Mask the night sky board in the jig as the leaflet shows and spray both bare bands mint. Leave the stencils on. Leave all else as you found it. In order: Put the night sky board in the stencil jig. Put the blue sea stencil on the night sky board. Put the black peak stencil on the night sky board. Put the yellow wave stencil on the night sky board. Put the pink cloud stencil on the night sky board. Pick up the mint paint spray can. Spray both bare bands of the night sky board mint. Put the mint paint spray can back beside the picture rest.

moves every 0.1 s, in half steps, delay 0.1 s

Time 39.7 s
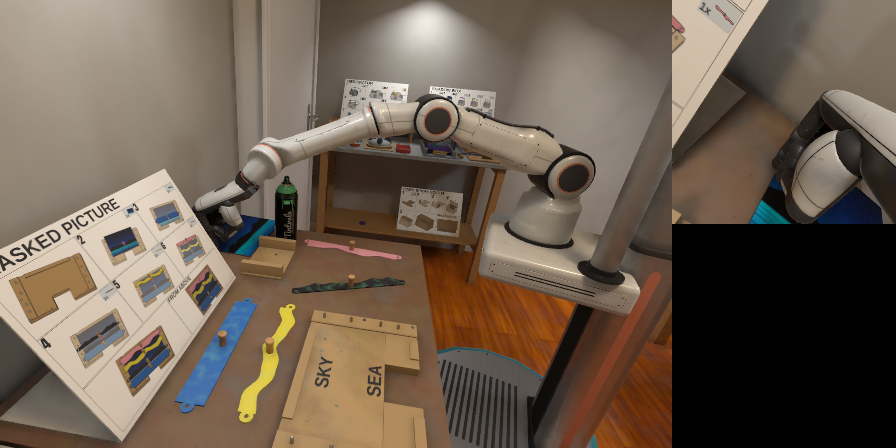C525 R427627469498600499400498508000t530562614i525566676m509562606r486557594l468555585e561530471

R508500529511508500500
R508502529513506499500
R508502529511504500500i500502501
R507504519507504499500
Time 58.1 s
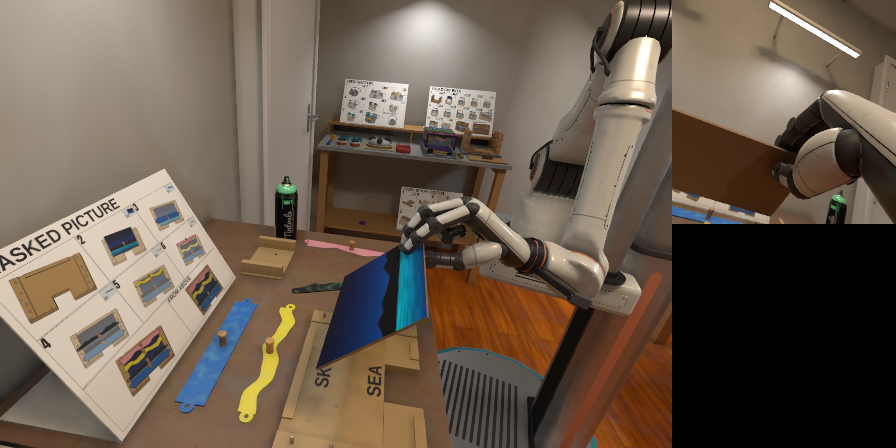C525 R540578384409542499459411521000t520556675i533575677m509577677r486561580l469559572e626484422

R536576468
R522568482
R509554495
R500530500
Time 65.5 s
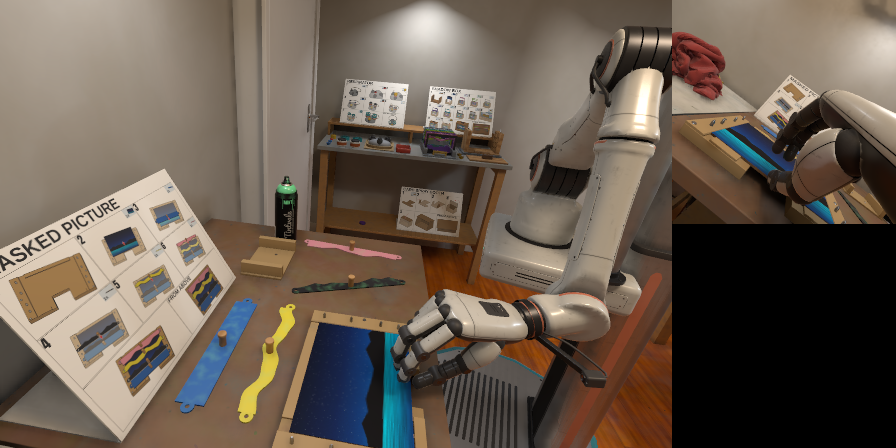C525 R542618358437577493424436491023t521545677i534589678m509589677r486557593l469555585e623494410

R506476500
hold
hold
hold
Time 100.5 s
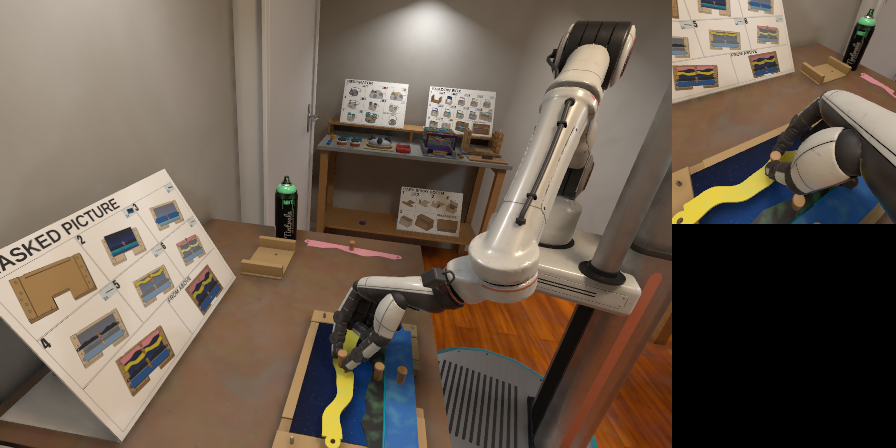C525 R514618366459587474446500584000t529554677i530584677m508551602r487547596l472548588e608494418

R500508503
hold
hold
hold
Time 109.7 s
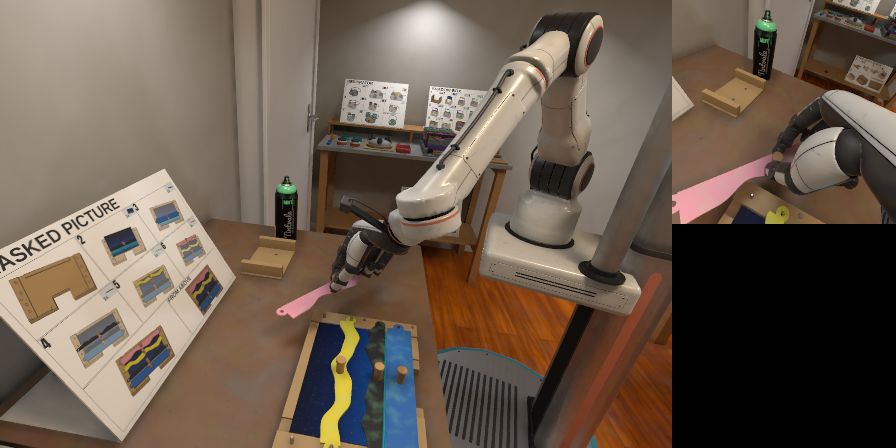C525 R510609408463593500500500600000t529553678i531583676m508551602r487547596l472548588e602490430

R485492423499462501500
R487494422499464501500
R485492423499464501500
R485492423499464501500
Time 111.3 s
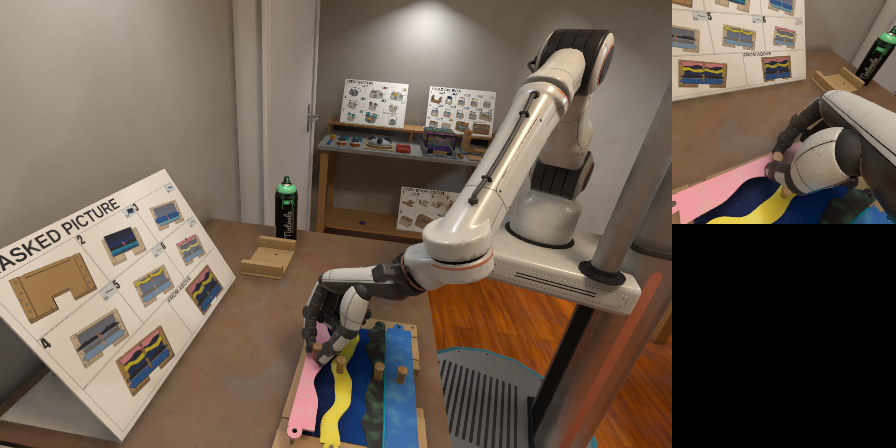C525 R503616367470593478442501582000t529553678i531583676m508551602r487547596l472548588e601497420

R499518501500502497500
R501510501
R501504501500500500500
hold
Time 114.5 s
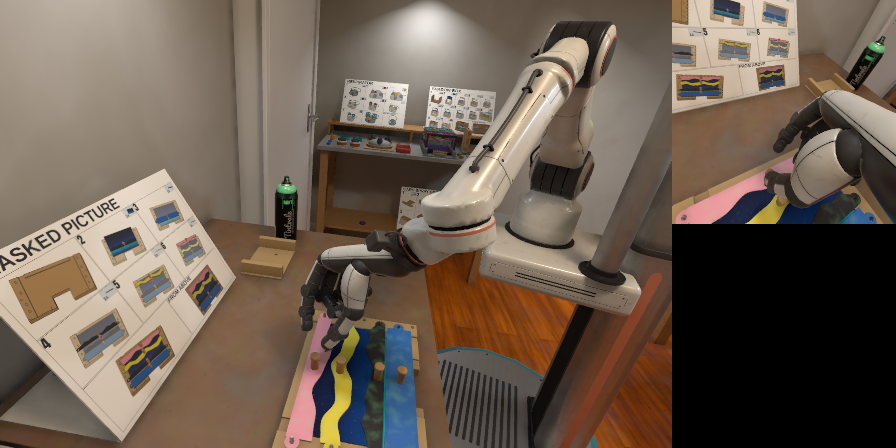C525 R502606369471593479447502584014t523539677i533594678m507554637r486554592l471553584e603493423

R490484556485542495500t500482500i500517500m501532507
R488482561485546495500t500482500i500517500m500521501l500501501
R488482561486548494500t500486500i500514500m500516500
R487482562486548494500
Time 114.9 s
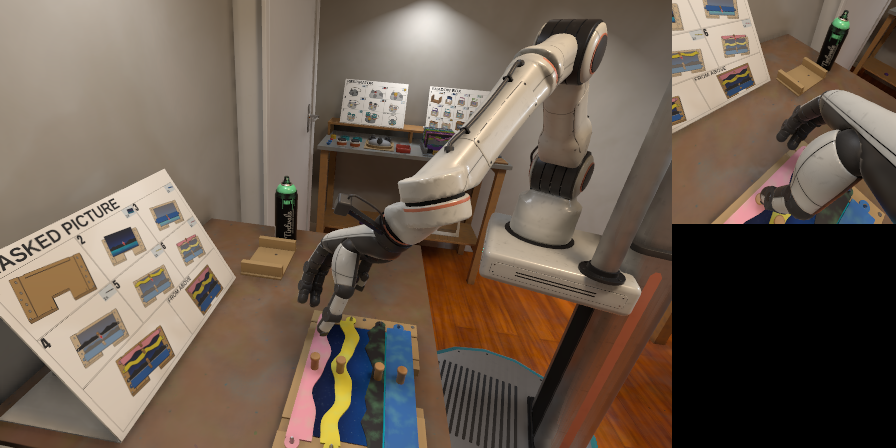C525 R500603380466592478474514596078t521517677i534616678m509616678r486557594l470555584e601492426

R487482562485546495500
R487482562483546494500
R488482561483548494500t500499500
R488484561485546495500
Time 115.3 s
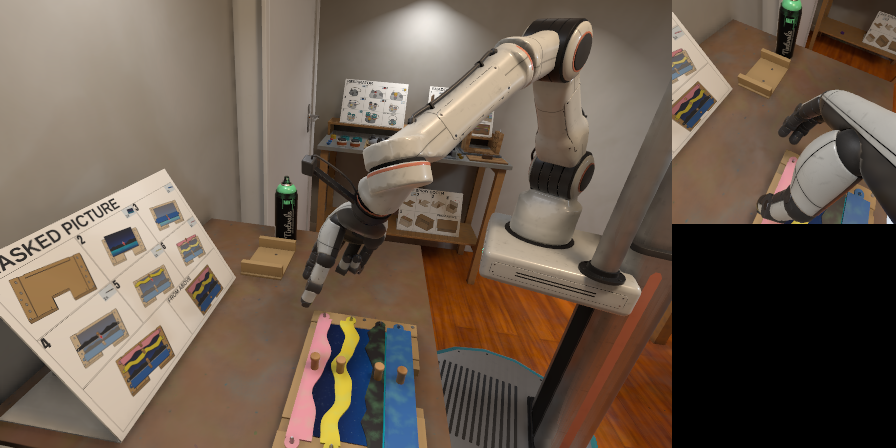C525 R496599393462590480511526596094t521509677i534625678m509624678r486557594l470555585e597492431

R487482562486546494500
R488482563485546493500
R487482565483546494500
R487482565483548494500
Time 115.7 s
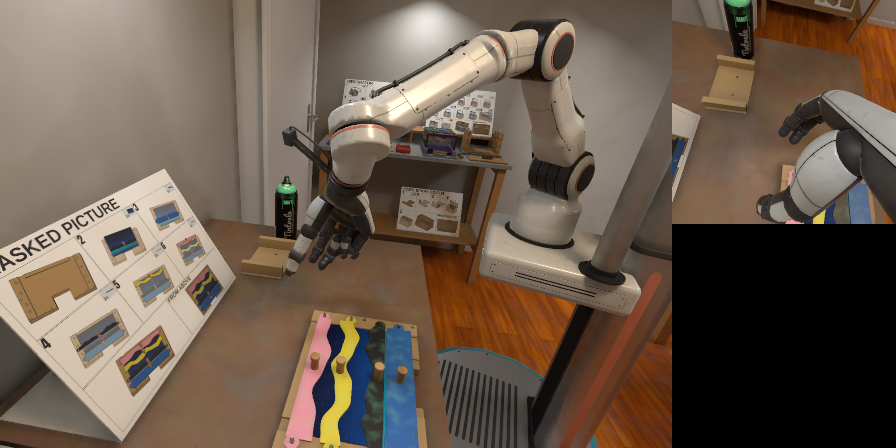C525 R493596406460590483544535582095t521508677i534625678m509625678r486557594l470555585e593492437

R487480562483546494500
R487482565483546494500
R487482565483544494500
R487482565482544492500
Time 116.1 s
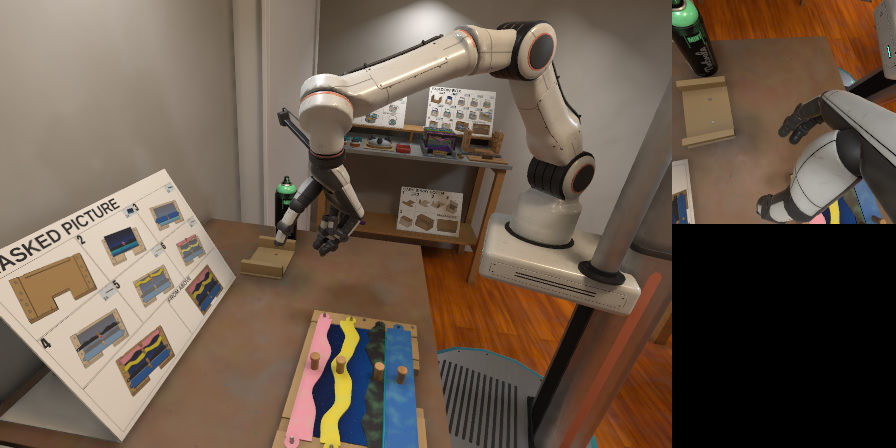C525 R490592420458590487572542556095t521508677i534625678m509625678r486557594l470555585e588493445

R488482566482546492500
R487482568480546494500
R485480569479544492500
R487480570479542492500
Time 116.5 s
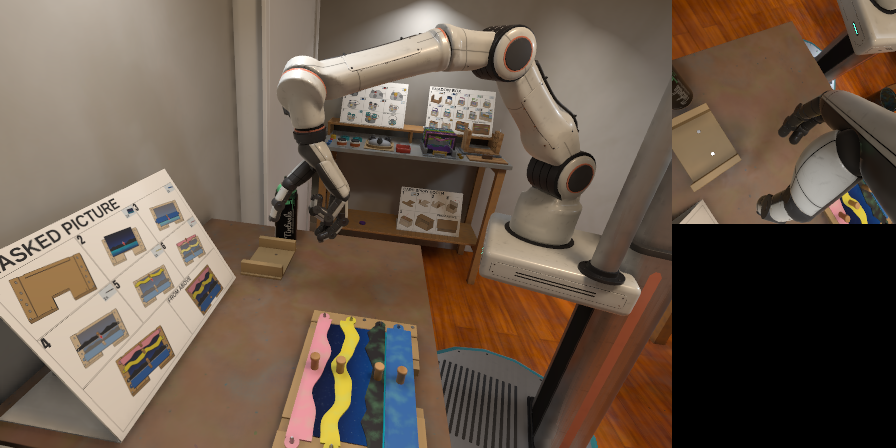C525 R487588434459590489588543521095t521508677i534625678m509625678r486557594l470555585e584495454

R487480570479544492500
R487480570479542492500
R487480570478542494500
R487480573476544495500
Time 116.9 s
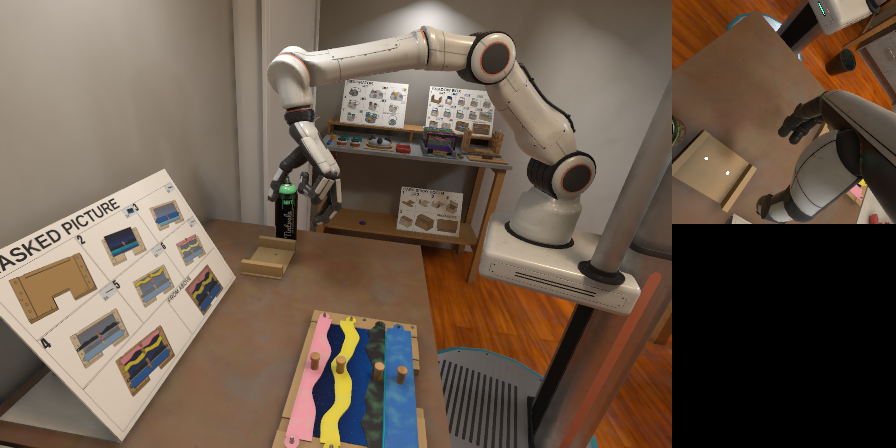C525 R483584449461591488592537484095t521508677i534625678m509625678r486557594l470555585e580497464

R487480573475542494500
R485480577473542492500
R485480577473540492500
R487480579472540494500
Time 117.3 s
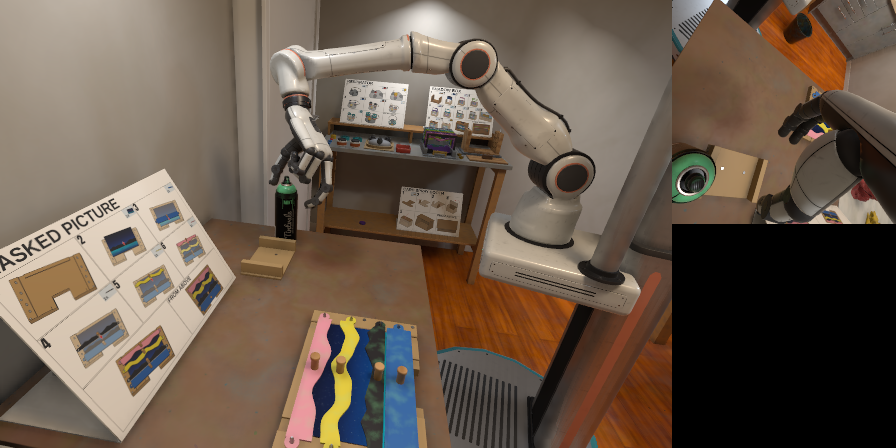C525 R479580465462591484582525448095t521508677i534625678m509625678r486557594l470555585e577501477

R487480579470540495500
R486480582472538496500
R487480579472534496500
R490484565476528498500
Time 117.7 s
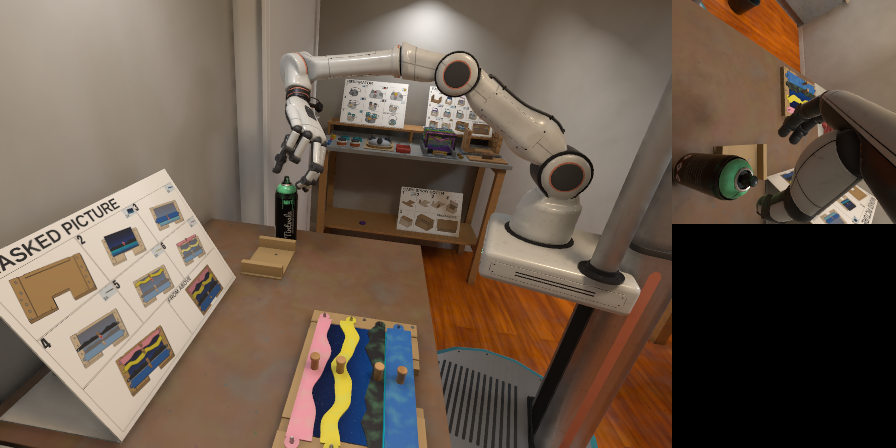C525 R476575482462589476563506423095t521508677i534625678m509625678r486557594l470555585e575507490

R493488545483520500500
R497492523490512501500
hold
hold
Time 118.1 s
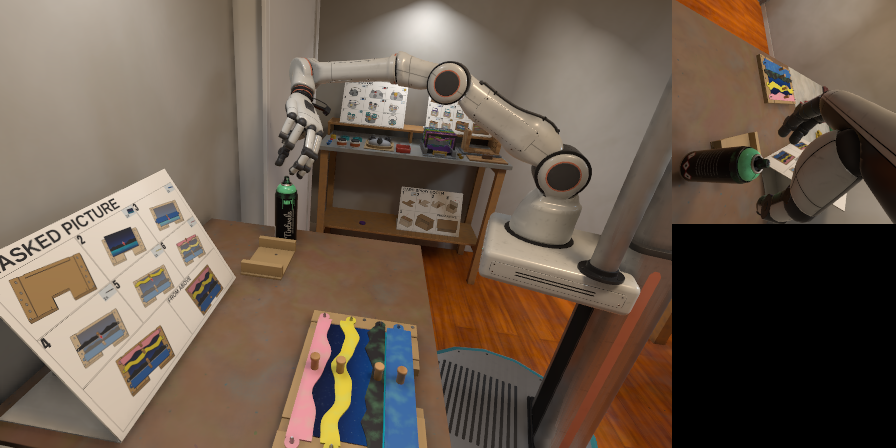C525 R473573492459586470550493414095t521508677i534625678m509625678r486557594l470555585e575512498

hold
hold
hold
Rt500501500i496499500m497499500r500499495l500500495
hold
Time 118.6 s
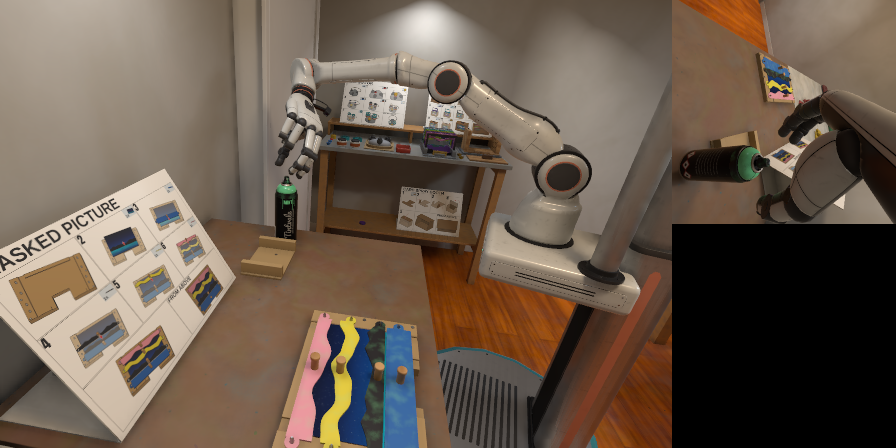C525 R473573492459586470550493413095t521508677i534625678m509625678r486557594l470555585e575512498

Rr500499495
Rr500499496l501499497
Rr500498496l501499497
Rr500498496
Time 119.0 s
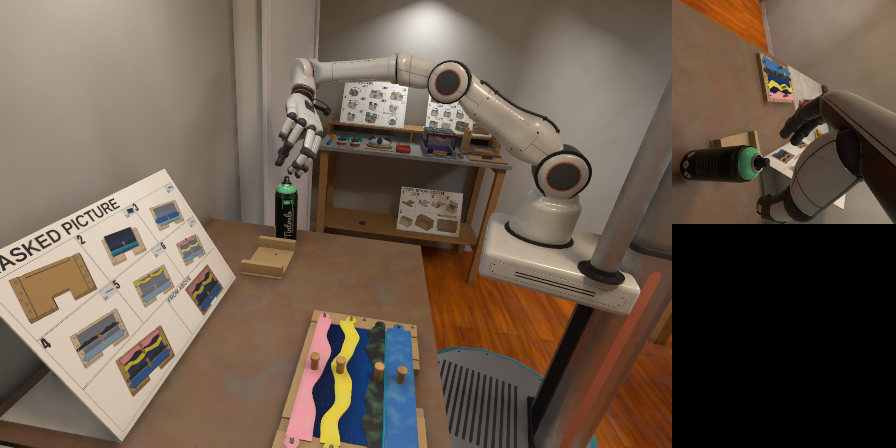C525 R473573492459586470550494413094t521509677i530624678m506624678r486555588l470555579e575512498

Rr500499497
hold
hold
R503518494
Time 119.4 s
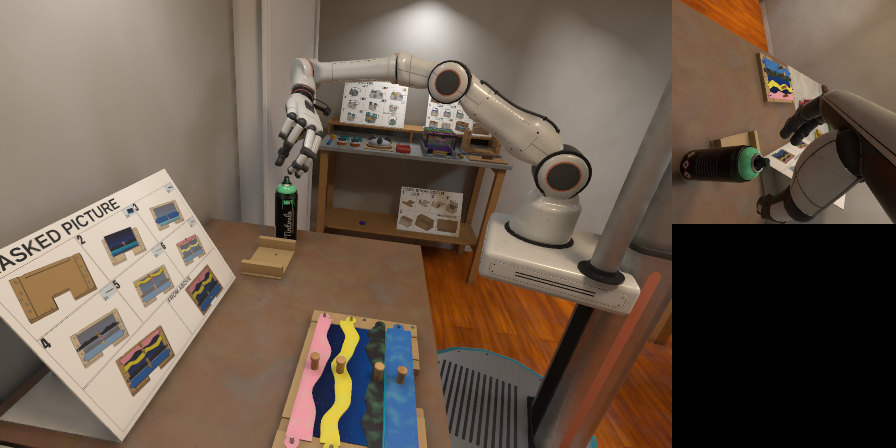C525 R473573492459586470550494413094t521509677i530624678m506624678r486554584l470554577e575512498

R505540487501500499500
R505554485
R505554487
R504552493
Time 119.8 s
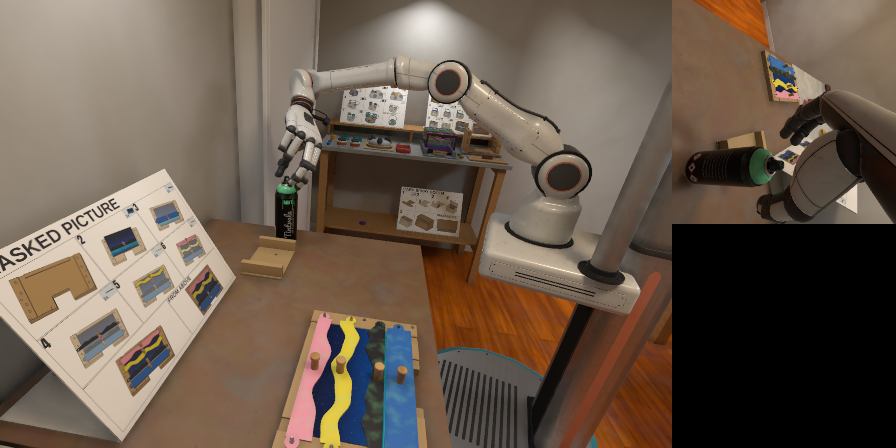C525 R474582489460587471550494413094t521509677i530624678m506624678r486554584l470554577e575511497

R504544499
R504532502
R503522503
R503512500
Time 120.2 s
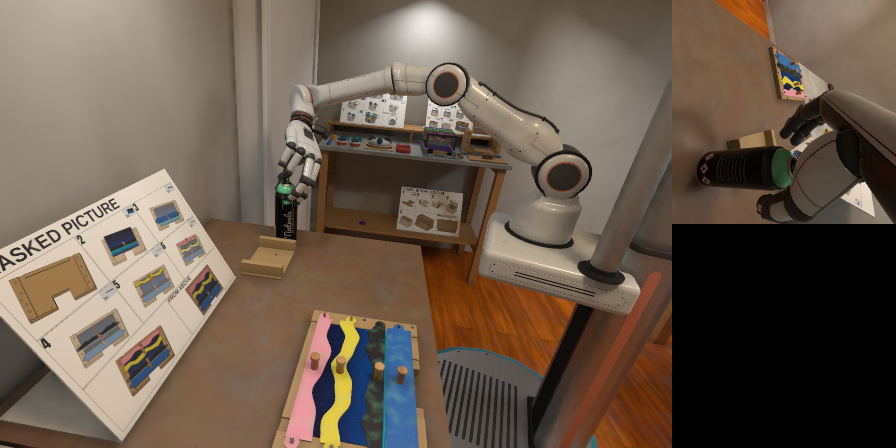C525 R474591489459587471550494413094t521509677i530624678m506624678r486554584l470554577e574513497

hold
hold
hold
Rt500504500i504497500m503495500r499504510l500502508
hold
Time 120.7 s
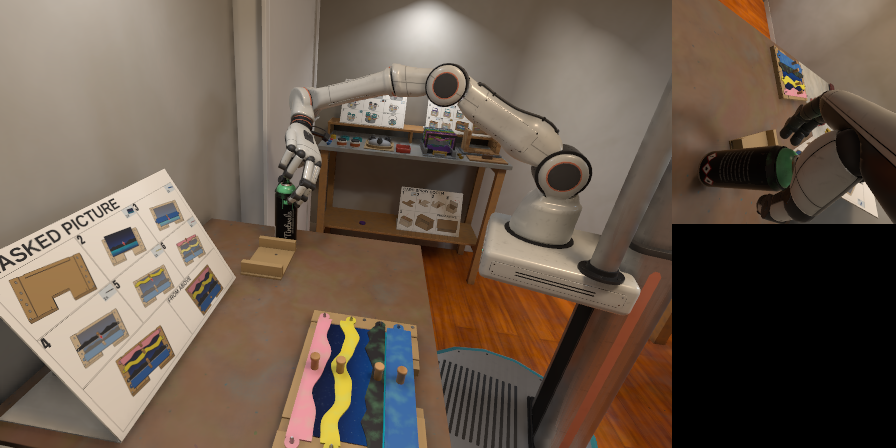C525 R474593489459587471550494413094t521509677i530624678m506624678r486554584l470554577e574513497

Rt500504500i503496500m502495500l500501506
Rt500504500i500496500m501495500r500501502
Rt500504500i500495500m500495500
Rt500504500i500495500m500495500
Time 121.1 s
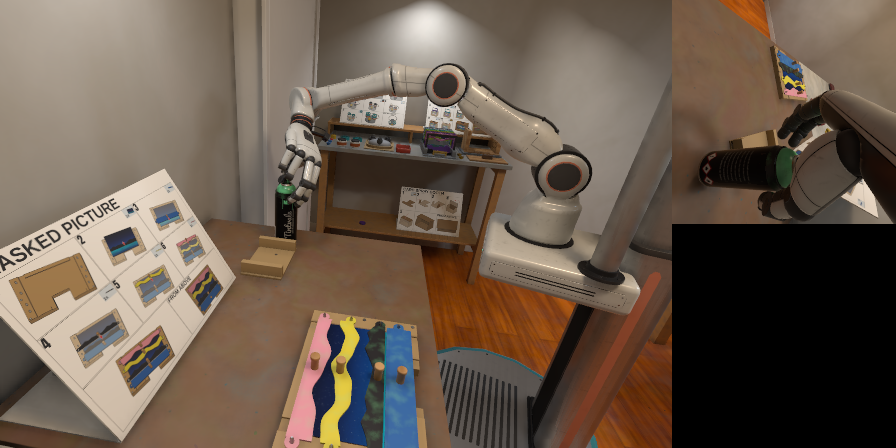C525 R474593489459587471550494413084t522513677i534619678m509618678r486557594l469555585e574513497

Rt500504500i500495500m500495500
Rt500504500i500495500m500495500
Rt500504500i500495500m500495500
Rt500499500i500495500m500495500
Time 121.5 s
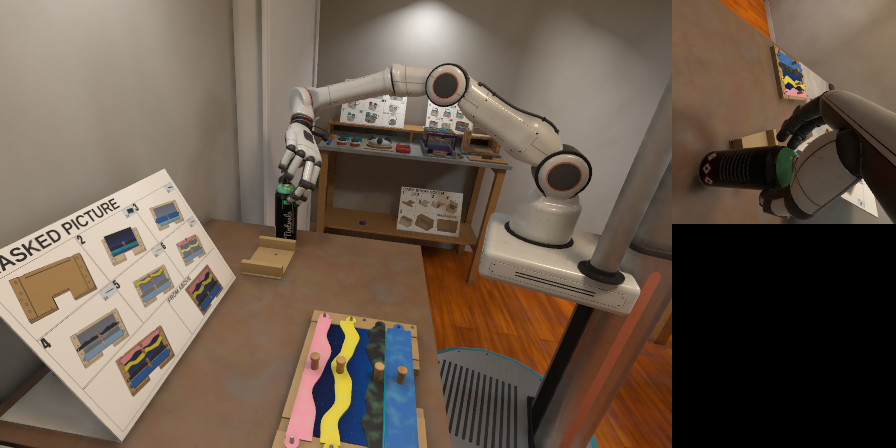C525 R474592489459587471550494413073t522517677i534613678m509611678r486557594l469555585e574513497

Ri500495500m500495500
Ri500495500m500495500
Ri500495500m500495500
Ri500494500m500495500
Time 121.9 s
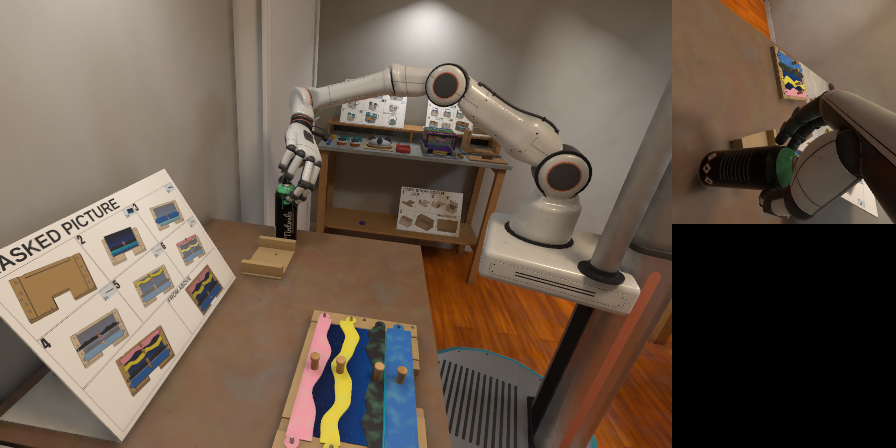C525 R474593489459587471550494413068t522516677i534607678m509604678r486557594l469555585e574513497

Ri500494500m500495500
Ri500494500m500495500
Ri500494500m500495500
Rt500504500i500499500m501500500
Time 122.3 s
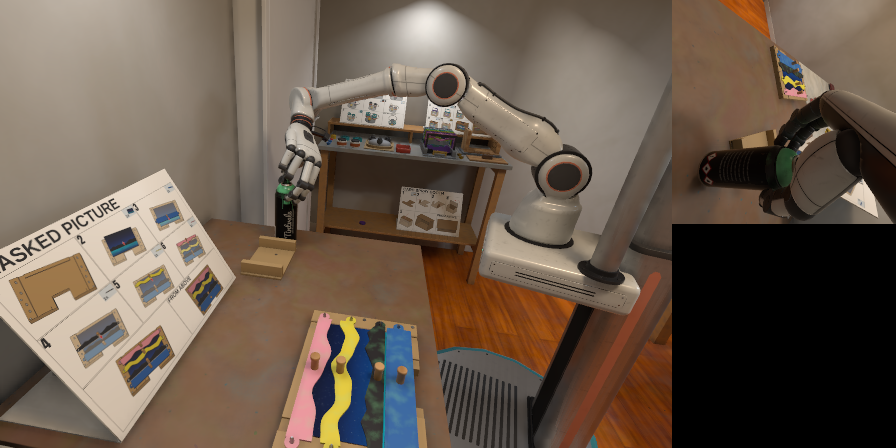C525 R474592489459587471550494413062t522516677i534600678m509599678r486557594l469555585e574513497

Rt500515499i499496499m500497499r500500498l501500498
Rt501526497i499491497m500493497r500500496l501501496
Rt502530495i498485496m499487495r500500496
Rr500500496l501501496
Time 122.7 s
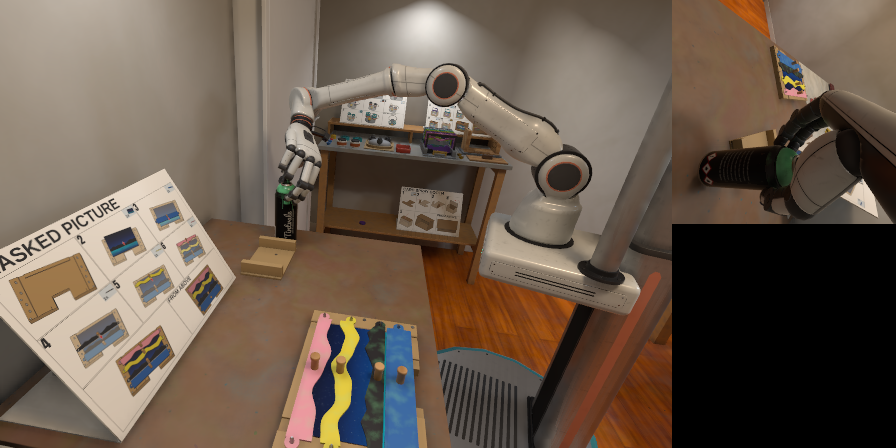C525 R474593489459587471550494413058t521519677i534600678m509598678r486557592l470556583e574513497

Rt502530495i498482496m499485496r500500496l501501496
Rm500486496r500501496
Rr500501496l500501497
Ri498483496r500501496l500501497
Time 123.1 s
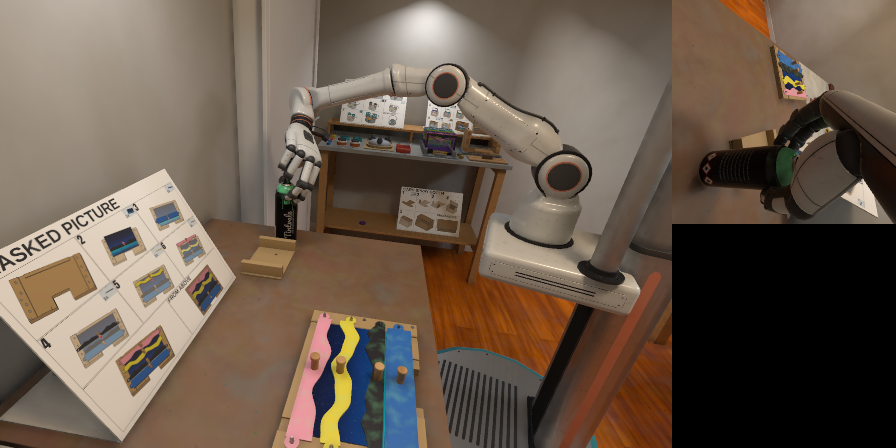C525 R474592489459586470550494413057t522520677i534599678m508596677r486557586l470557578e574513497

hold
R503484500501500501500r500501496l500501497
R504460499
R507442487503494506500
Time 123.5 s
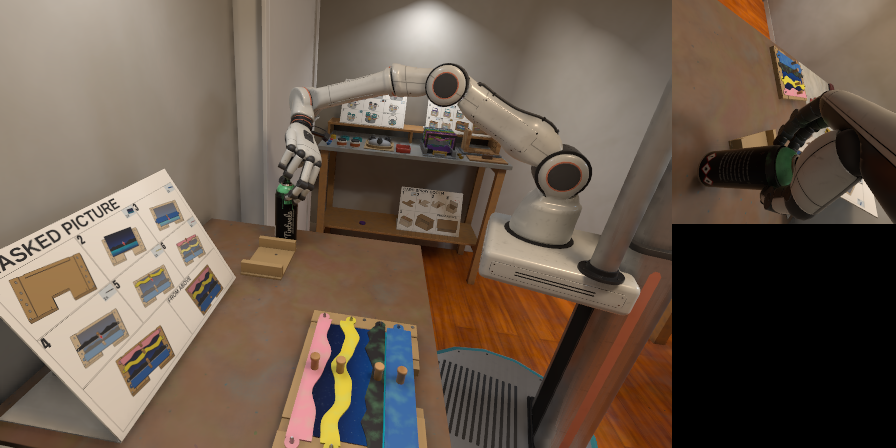C525 R474592489459587471549494413057t522520677i535599678m509596678r486558582l469558574e574513497

R514438468507486513500r499502499l500501499
R520452451511480517500
R524466444512476522500
R523476443512474522500
